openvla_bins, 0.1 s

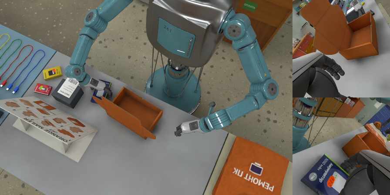R -251 -36 1442, 1 38 92, 95 28 -13, 95, tips 15 -8 124, 21 102 125, 4 102 126. L 191 161 1222, 1 38 92, 99 -11 4, 54, tips 15 -12 125, 21 -81 126, 4 -81 125. Base. Camera 2170, -1 -38 -92

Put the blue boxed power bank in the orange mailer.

128 128 128 128 128 128 226 128 132 128 128 124 128 128 124 128 128 128 128 128 128 128 143 128 128 128 128 128 128 128 128 128 128 128 128
